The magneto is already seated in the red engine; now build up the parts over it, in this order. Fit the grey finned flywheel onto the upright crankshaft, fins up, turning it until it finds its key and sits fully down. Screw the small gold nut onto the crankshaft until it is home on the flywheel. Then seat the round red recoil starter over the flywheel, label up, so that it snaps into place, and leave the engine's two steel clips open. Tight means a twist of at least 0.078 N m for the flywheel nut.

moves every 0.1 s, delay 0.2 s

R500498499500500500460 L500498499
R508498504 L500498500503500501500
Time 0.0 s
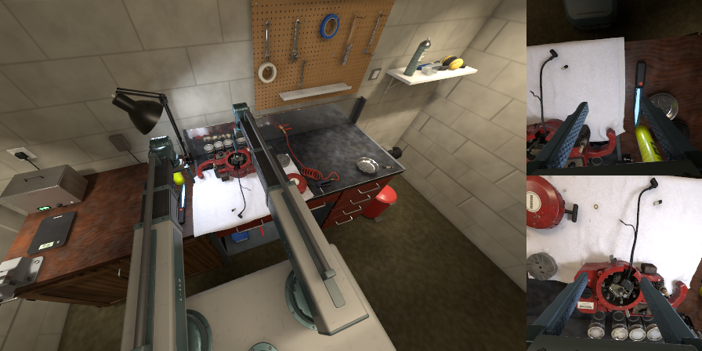C550 R475675444501600500405501468080e483612420 L406674382500600500406500467080e414612359

R519498513501501500500 L500498501507500502500
R532498522501502501500 L500497501511500504500
R541498529501502501500 L500495502514500505500
R545498533502502500500 L500492503515500505500
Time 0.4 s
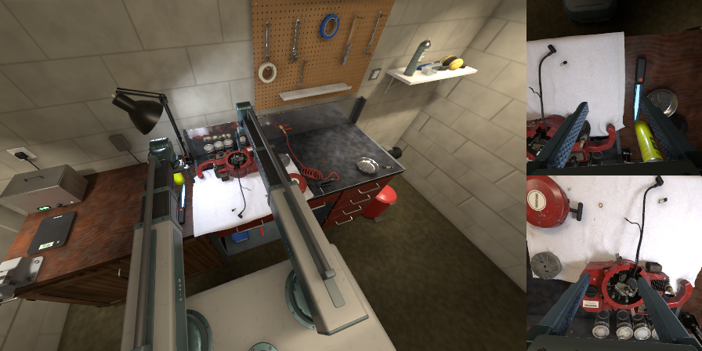C550 R483674450500600501405500469059e490612425 L406674383497600509406500467080e416612353

R547498534502503500500 L499489503516500505500
R547498533502503500500 L499487502516500506500
R546498533502502500500 L499485502516500506500
R546498533502502500500 L499483503516501506500
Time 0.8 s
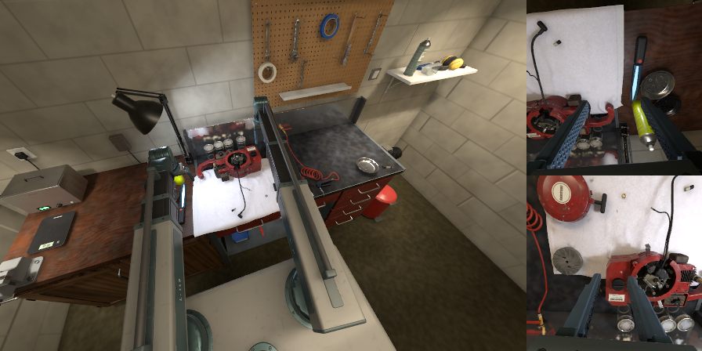C550 R503675465499600503404500473040e507612438 L405671385489594532406500467080e420612341

R546498534501503501500 L498481503517501506500
R546498534501503501500 L499478502517500505500
R547498533502503500500 L499477502516500505500
R540497528502502500500 L499478502514500505500
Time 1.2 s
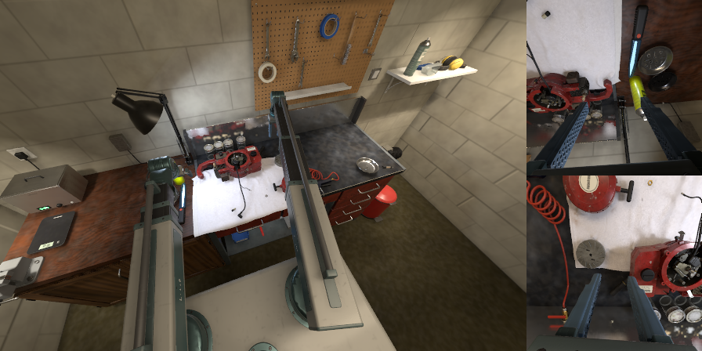C550 R523674480498600505403499476040e525612452 L405663386482582554405500468080e424612329

R530497521 L499482501511500504500
R517497512501501500500 L500488500507500502500
R507497504
hold
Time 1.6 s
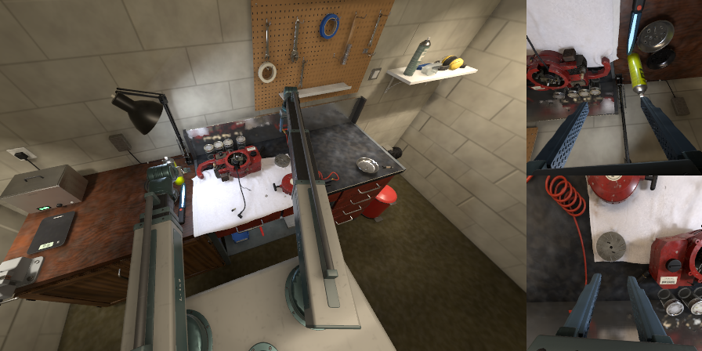C550 R537674490498600506402499479040e537611461 L404656387477571567405500468080e426611322

hold
hold
hold
L499498498
hold
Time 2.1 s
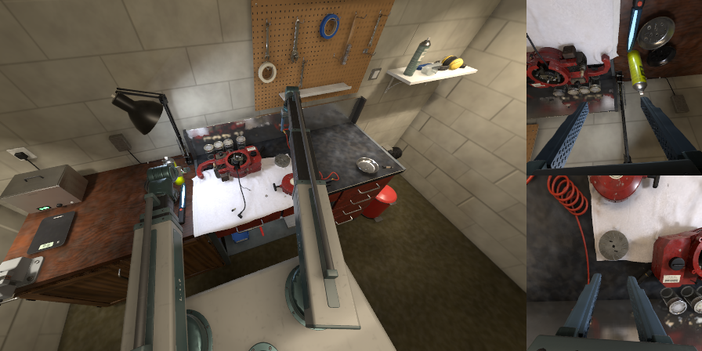C550 R537674490498600507402500479040e537612461 L404656387477571567405500468080e427612322

hold
L500499498
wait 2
R500499499 L500500499
R500503499e500505501 L500503499e500505501
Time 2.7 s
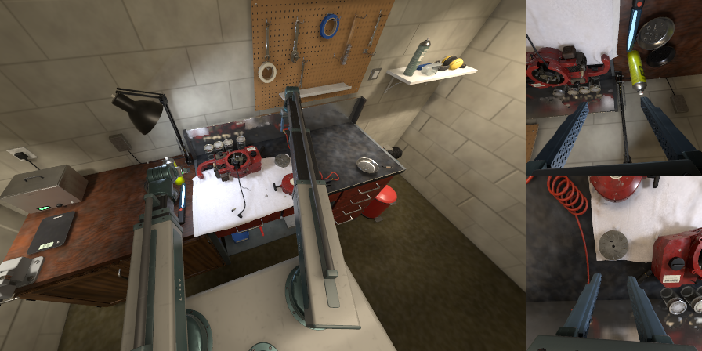C550 R537674490498600507402500479040e537612461 L404656387477571567405500468080e426612321

R500508499e500510501 L500508499e500510501
R500513498e500515501 L500514498e500515501
R500518498e500519501 L500519498e500519501
R500522499e499522501 L500523499e500522502
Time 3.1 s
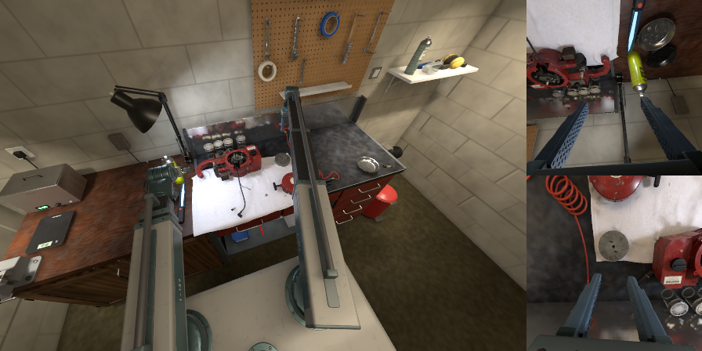C550 R537674490498600507402500479040e537612461 L404656387477571567405500468080e426612321

R500526499e499522502 L500526499e499522504
R500527499e499522502 L500527499e499522504
R500525499e499521501 L500524499e500521502
R500526499e499521501 L500524498e500521501
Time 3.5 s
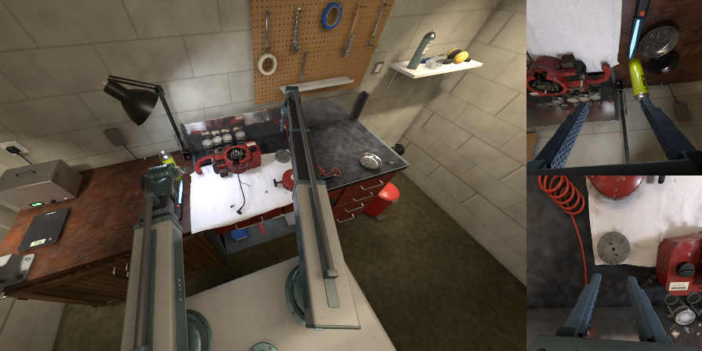C550 R537674490498600506402500479040e537610461 L404657387478572566405500468080e426610322

R500526499e499522501 L500523498e500522501
R500526499e499522501 L499523499e500522501
R500525498e499522501 L499523499e500522501
R500527498e499522501 L500525499e500522502
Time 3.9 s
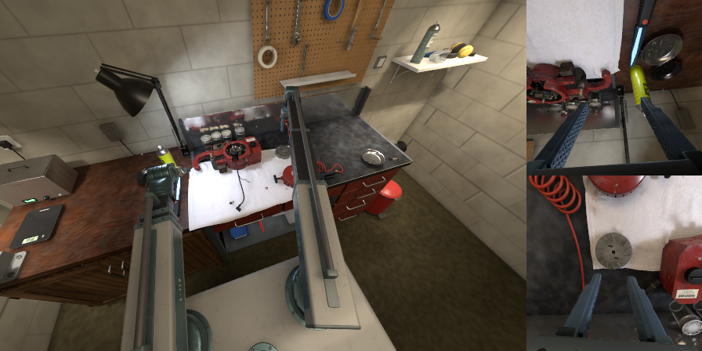C550 R537674490498600506402500479040e537612462 L404657387478572566405500468080e426612322

R500526499e499521501 L500524498e500521502
R500526499e499521501 L500523498e500521501
R500527499e499522501 L500524499e500522501
R500526499e499522501 L500523499e500522502
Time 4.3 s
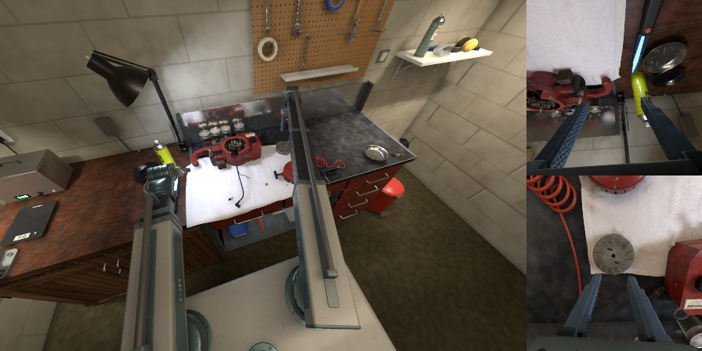C550 R537674490498600506402500479040e537612462 L404657387478572566405500468080e426612322

R500525499e499521501 L500523499e500521501
R500526499e499522501 L500524499e500522501
R500526499e499521501 L500523499e500521502
R500525499e499521501 L500523499e500521501
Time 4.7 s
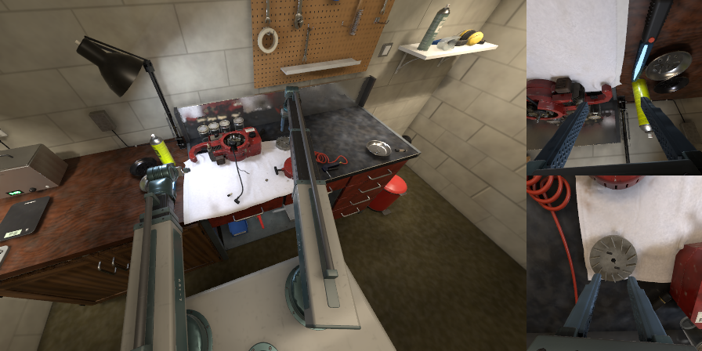C550 R537674490498600506402500479040e537610462 L404657387478572566405500468080e426610322

R500524499e499522501 L500522498e500522500
R500522499e499522500 L500519498e501522499
R500516499e500519500 L499514499e501519498
R500509499e499511500 L499508499e500511500
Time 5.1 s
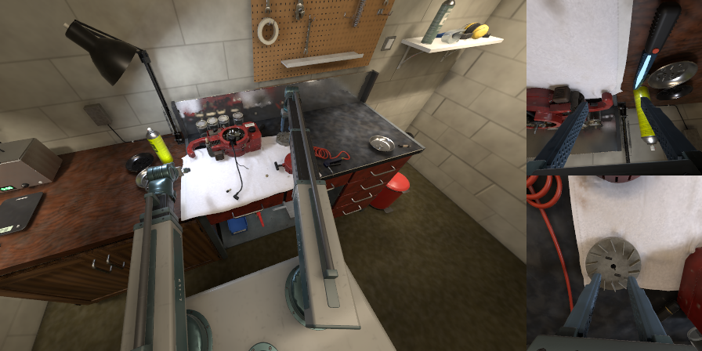C550 R537674490498600507402500479040e537612462 L404656387477571567405500468080e426612322

L500502499
hold
hold
hold
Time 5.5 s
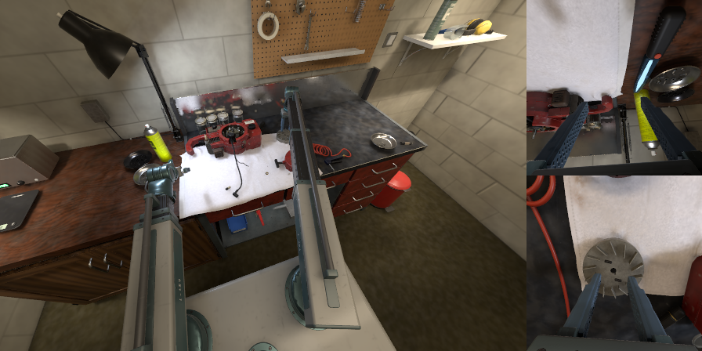C550 R537674490498600507402500479040e537612461 L404656387477571567405500468080e426612321

R500498500500501499500
R500498501500502499500
hold
hold
hold
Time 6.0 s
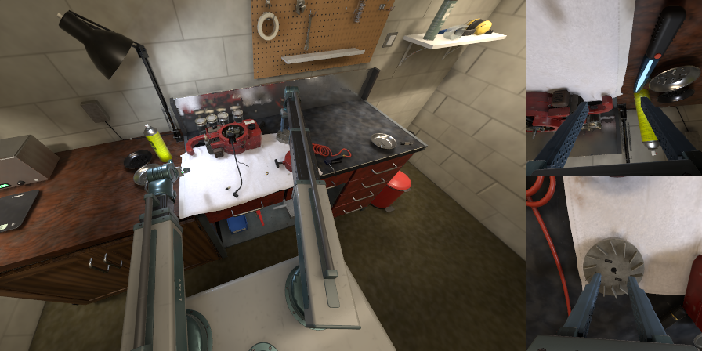C550 R537674491499600507402500481040e537612462 L404656387477571567405500468080e426612321

hold
R501499499 L500499499
R501503499e501506500 L500504499e500506501
R500511499e500513500 L500512499e500513501
R499517499e500519500 L500518499e500519501
R499519499e500521500 L500519499e500521500
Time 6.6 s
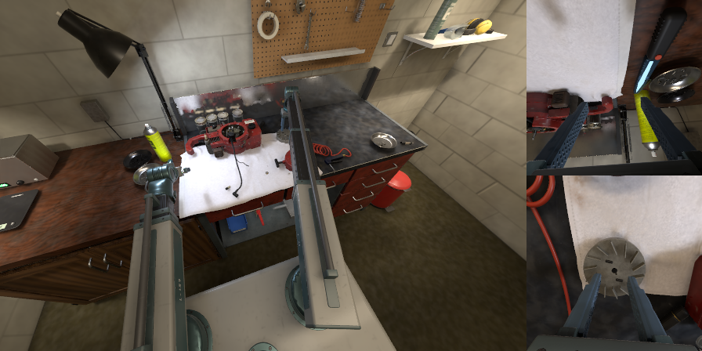C550 R538674491499600507402500481040e537612462 L404656387477571567405500468080e426612322

R500514499e500516500 L500515499e500516500
R500506499e500508500 Le500508501
Re500501500
hold
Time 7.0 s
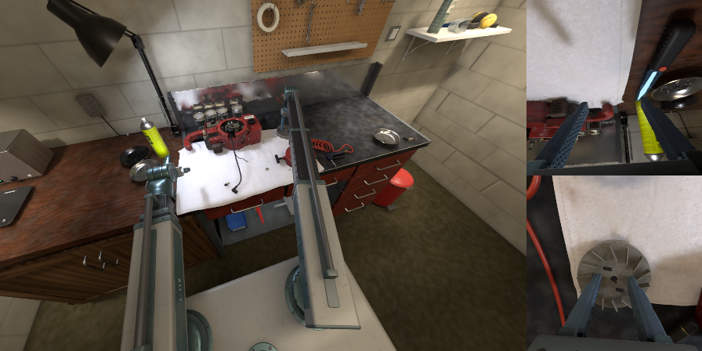C551 R537674491499600507402500481040e537611462 L404656387477571567405500468080e427611321

hold
hold
R500499499500500500530
hold
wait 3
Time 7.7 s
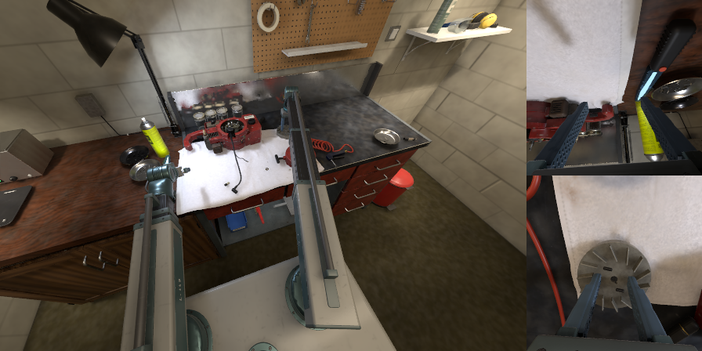C550 R538674491499600507402500481043e537612462 L404656387477571567405500468080e426612322

hold
hold
hold
hold
